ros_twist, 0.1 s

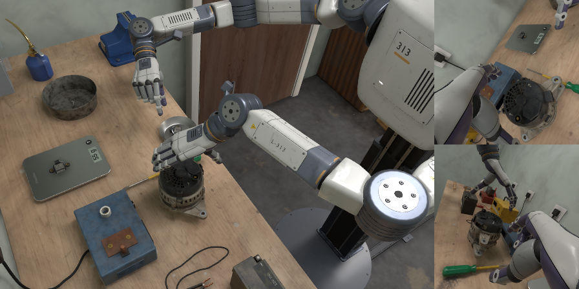R 541 -402 192, 0 55 -84, 47 74 48, 54, tips 14 0 125, 15 94 126, 6 43 74, -10 40 66, -22 39 59. L 575 -187 203, 1 0 -100, -87 49 -1, 96, tips 16 27 114, 21 -121 114, 4 -121 115, -12 -122 112, -29 -118 91. Base. Camera 833 280 914, -38 -52 -77, -85 53 6

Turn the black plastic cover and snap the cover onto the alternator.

right_twist: {linear: {x: 0.000, y: 0.000, z: 0.000}, angular: {x: 0.00, y: 0.00, z: 0.00}}
right_gripper: {position: 0.055}
right_thumb: {thumb_x: 0.000, thumb_y: 0.000, thumb_z: 0.000}
right_index: {index_x: 0.000, index_y: 0.000, index_z: 0.000}
right_middle: {middle_x: 0.000, middle_y: 0.000, middle_z: 0.000}
right_ring: {ring_x: 0.000, ring_y: 0.000, ring_z: 0.000}
right_little: {little_x: 0.000, little_y: 0.000, little_z: 0.000}
left_twist: {linear: {x: -0.088, y: 0.167, z: 0.109}, angular: {x: -0.01, y: -0.01, z: 0.39}}
left_gripper: {position: 0.096}
left_thumb: {thumb_x: 0.000, thumb_y: 0.000, thumb_z: 0.000}
left_index: {index_x: 0.000, index_y: 0.000, index_z: 0.000}
left_middle: {middle_x: 0.000, middle_y: 0.000, middle_z: 0.000}
left_ring: {ring_x: 0.000, ring_y: 0.000, ring_z: 0.000}
left_little: {little_x: 0.000, little_y: 0.000, little_z: 0.000}
cmd_vel: {linear: {x: 0.000, y: 0.000}, angular: {z: 0.00}}
